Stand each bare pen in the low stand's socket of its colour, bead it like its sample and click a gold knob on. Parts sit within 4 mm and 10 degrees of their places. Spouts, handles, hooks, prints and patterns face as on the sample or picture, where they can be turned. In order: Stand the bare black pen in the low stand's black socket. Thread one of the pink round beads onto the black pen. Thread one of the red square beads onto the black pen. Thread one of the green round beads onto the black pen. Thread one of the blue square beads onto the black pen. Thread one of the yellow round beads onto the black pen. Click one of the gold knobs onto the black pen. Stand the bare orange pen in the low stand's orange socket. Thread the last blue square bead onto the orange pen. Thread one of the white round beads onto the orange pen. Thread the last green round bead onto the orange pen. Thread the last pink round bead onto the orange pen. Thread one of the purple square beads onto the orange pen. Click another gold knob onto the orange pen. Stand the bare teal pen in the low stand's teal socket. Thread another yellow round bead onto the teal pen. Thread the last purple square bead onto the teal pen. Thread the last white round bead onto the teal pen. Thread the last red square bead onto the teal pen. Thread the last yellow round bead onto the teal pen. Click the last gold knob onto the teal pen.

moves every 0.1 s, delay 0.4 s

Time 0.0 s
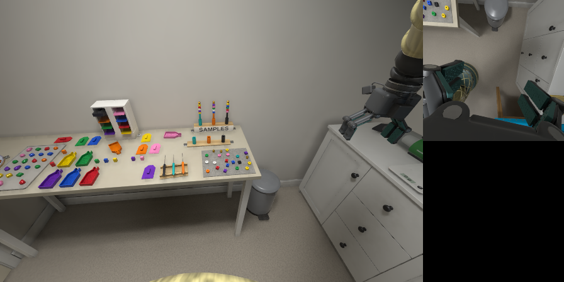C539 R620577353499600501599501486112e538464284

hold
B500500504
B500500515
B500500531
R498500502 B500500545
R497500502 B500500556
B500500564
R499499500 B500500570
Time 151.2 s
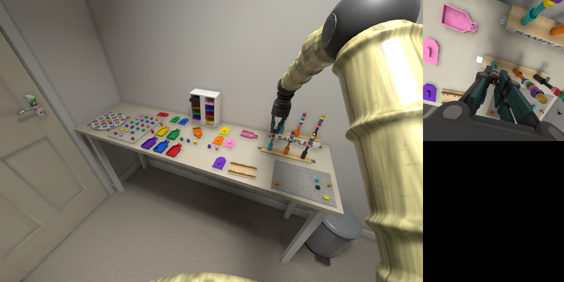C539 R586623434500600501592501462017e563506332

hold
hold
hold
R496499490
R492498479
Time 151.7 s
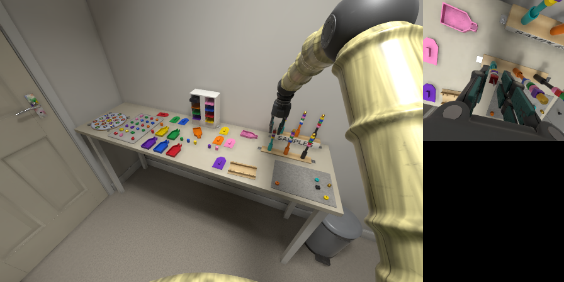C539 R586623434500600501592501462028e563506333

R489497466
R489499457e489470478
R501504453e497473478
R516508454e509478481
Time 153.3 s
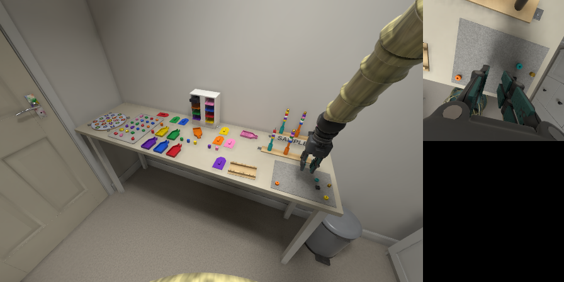C539 R611637374499600502592501462028e583483309

R516522477
R510517486
R504508494
hold
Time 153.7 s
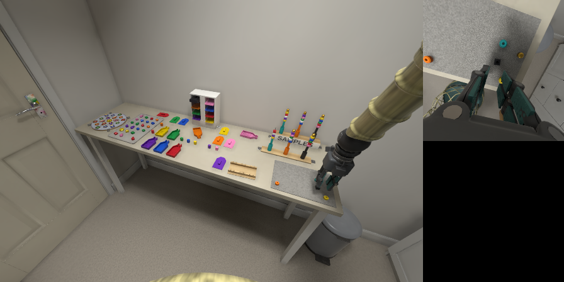C539 R623646358499600502592501462028e595484305

hold
hold
R500509500
R500517499
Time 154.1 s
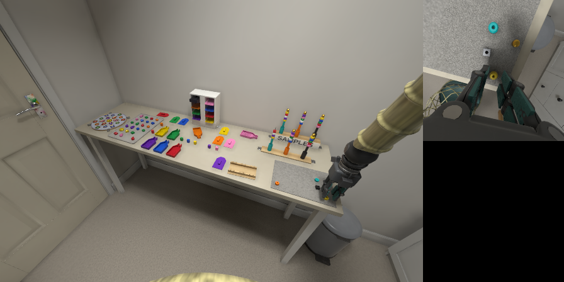C539 R626651354499600501592501462028e599486306

R500517500
R500511500
R498504500
R499500500
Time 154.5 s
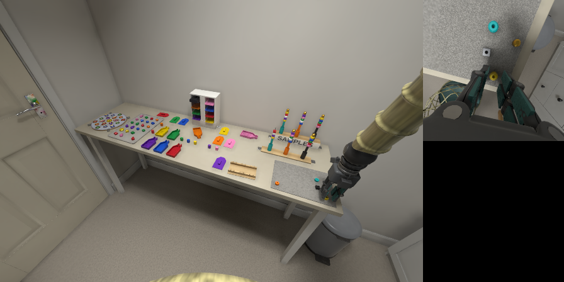C539 R626654354500600501592501462028e600489308

hold
R500500499500500500472
hold
hold
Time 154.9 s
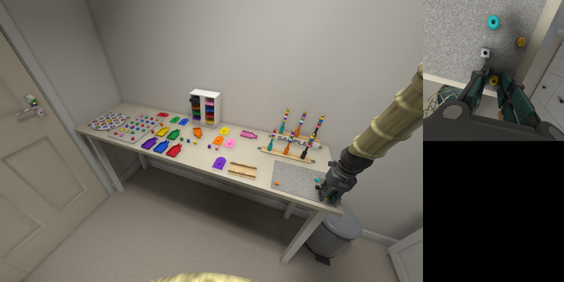C539 R626657354499600501592501462028e600491310

hold
hold
hold
R500489501
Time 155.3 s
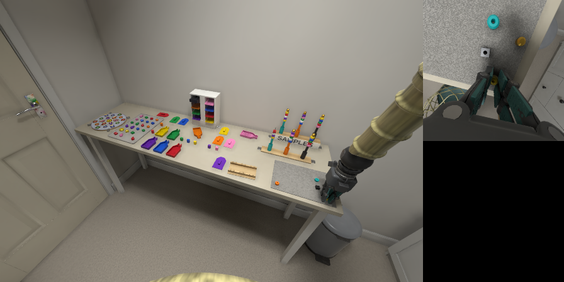C539 R626657354500600501592501462014e601491310

R499477503
R493467511
R486464523
R479468535
R476475542
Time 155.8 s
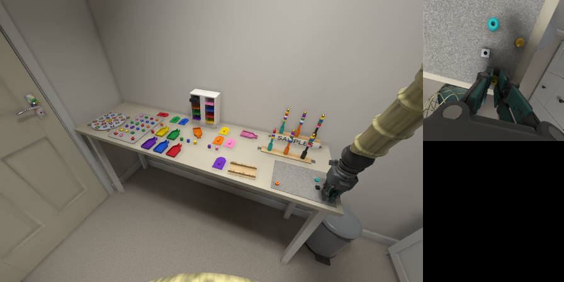C539 R626653355499600501592501462014e599487307

R475479545
R475479545
R475478544
R474478544
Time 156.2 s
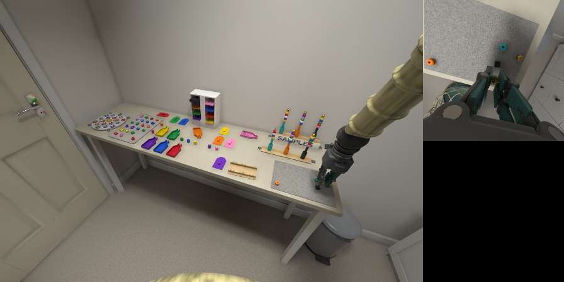C539 R618639368500600501592501462014e587482307

R474479545
R474479545
R475479545
R474479545
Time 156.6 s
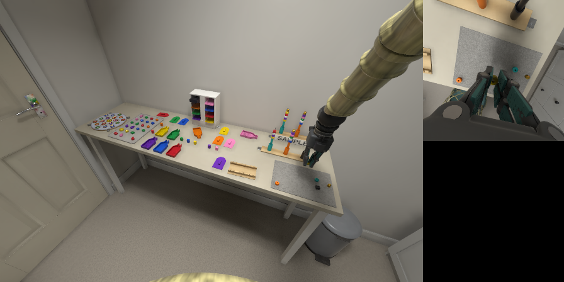C539 R609630385500600501592501462014e579483310

R475479544
R477481545
R480486547
R485492546
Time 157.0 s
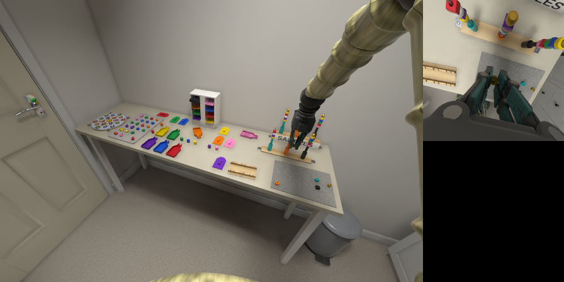C539 R596620408500600501592501462014e567488318

R491498537
R495502525
R498504512
R500505504
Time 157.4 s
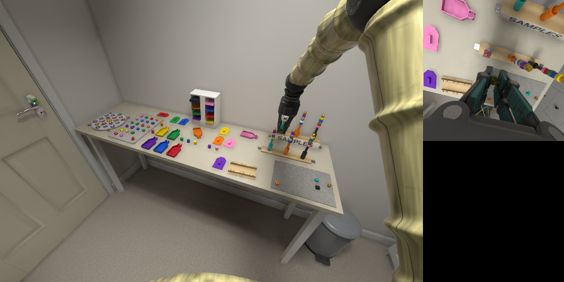C539 R588613427500600500592501462014e562497326

R500505500
R499505499
R500503499
hold
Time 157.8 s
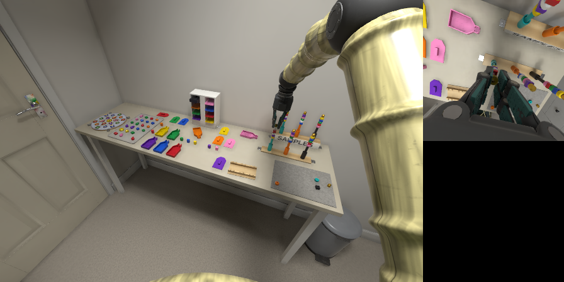C539 R586615435499600501592501462014e562502330

hold
hold
hold
hold
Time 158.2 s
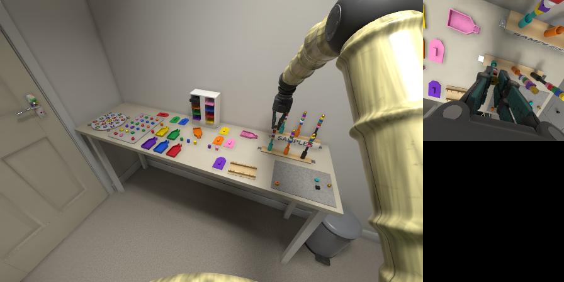C539 R586616434499600501592501462014e562502330

hold
R500506500
R500511500
R500511500
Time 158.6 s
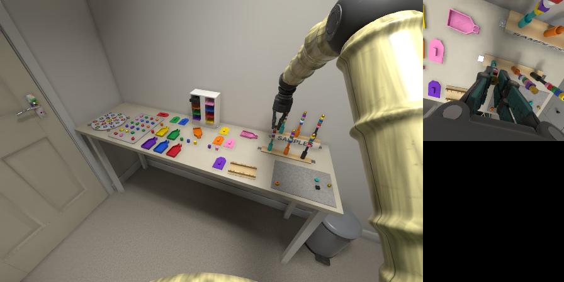C539 R586616434499600501592501462014e562502330

R500506500500500500514
hold
hold
hold
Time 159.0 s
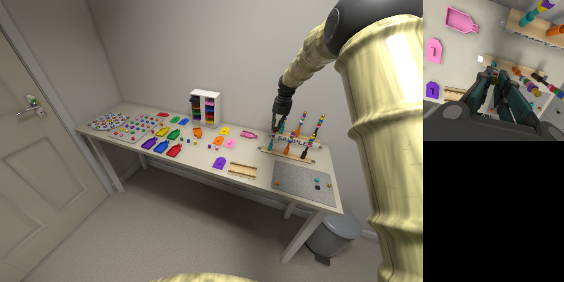C539 R586620434499600501592501462014e563504331

hold
hold
R495498490
R491497478
R487495464
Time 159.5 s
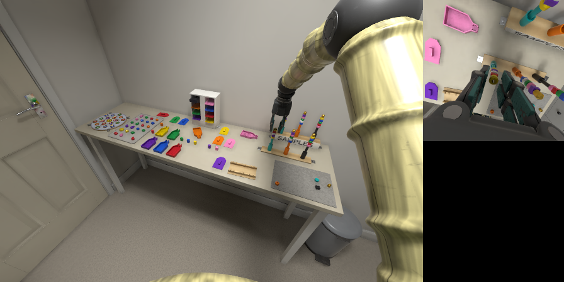C539 R587620434499600501592501462028e563504332

R486495454
R498498450
R513501450
R527505454e513480479
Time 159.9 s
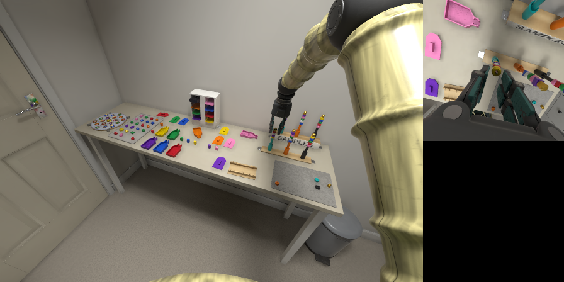C539 R583620426500600501592501462028e560497326

R534508458
R537509461
R540510463
R543512466
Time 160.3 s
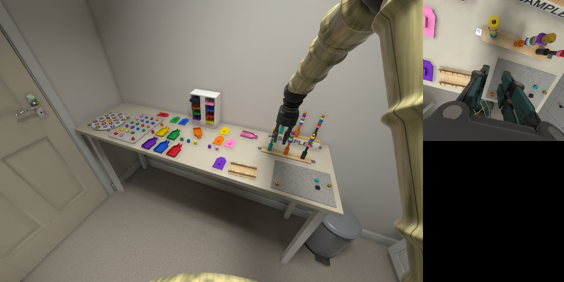C539 R587620405500600502592501462028e562485316

R545514470
R546516474
R546518478
R545523479
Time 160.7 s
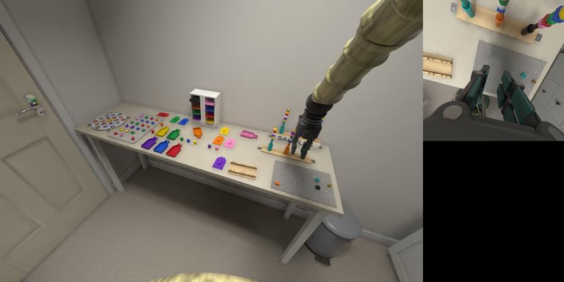C539 R604625389499600502592501462028e574481310

R542528480
R535533482
R528536484
R519530489
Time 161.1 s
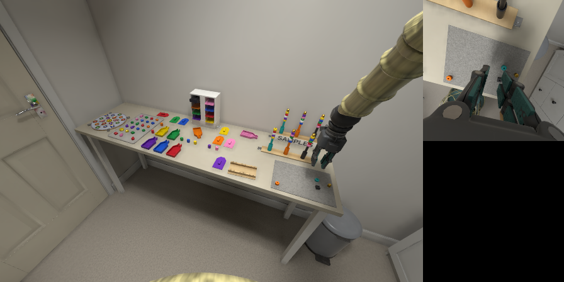C539 R624633378499600501592501462028e590484308

R511521493
R504510497
hold
hold
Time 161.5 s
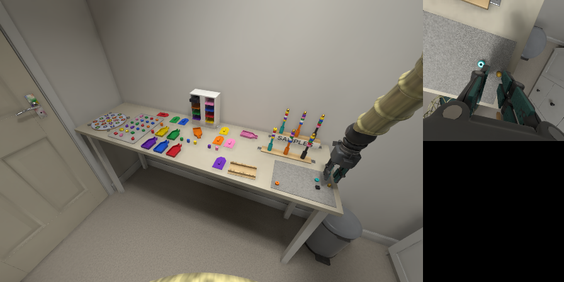C539 R637648371499600501592501462028e602492310

hold
hold
R500508499
R500516499
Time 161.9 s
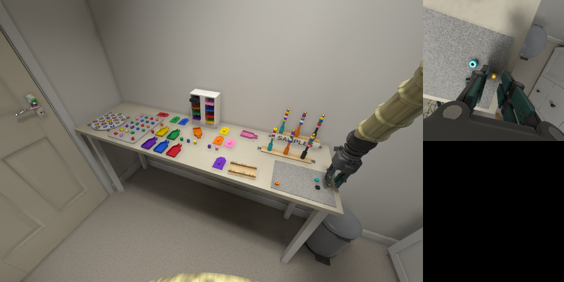C539 R639651371499600501592501462028e604494311

R500516501
R499511501
R499504500
R500500499
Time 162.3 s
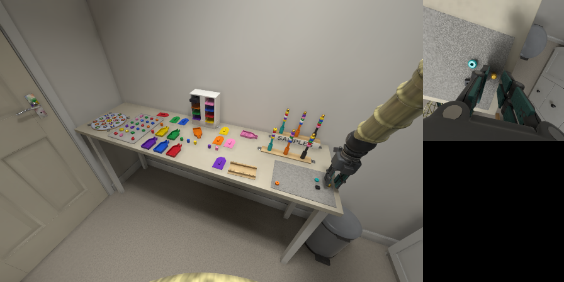C539 R639653370499600501592501462028e604495312

R501499499500500500472
hold
hold
hold
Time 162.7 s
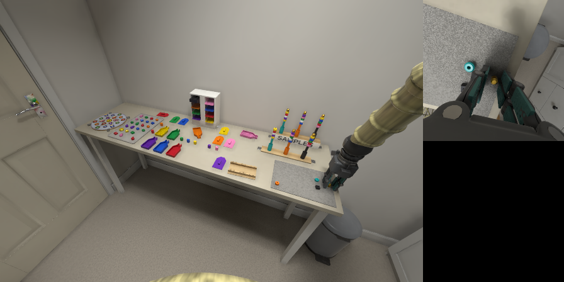C539 R639657371499600501592501462028e605498314

hold
R499500500
hold
hold
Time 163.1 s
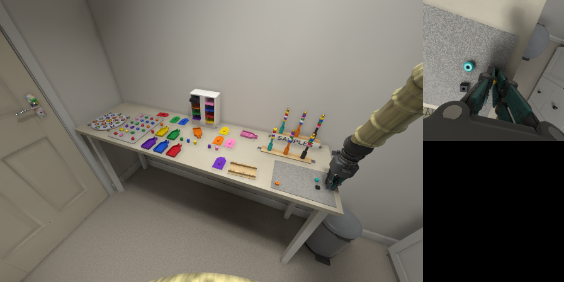C539 R639657370499600501592501462008e606498314

hold
R500489500
R498478502
R491468508
R483464516
R475467526
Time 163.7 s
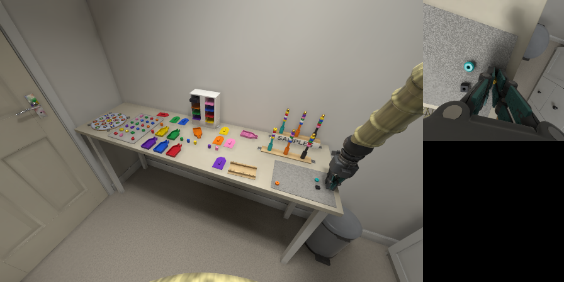C539 R639657370499600501592501462008e605497313

R470475532
R467478534
R466478535
R467478534
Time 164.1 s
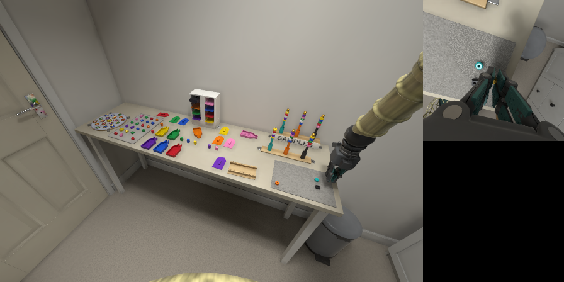C539 R634643376499600501592501462008e597490311

R466478535501500500500
R467478535
R466478535
R466478535
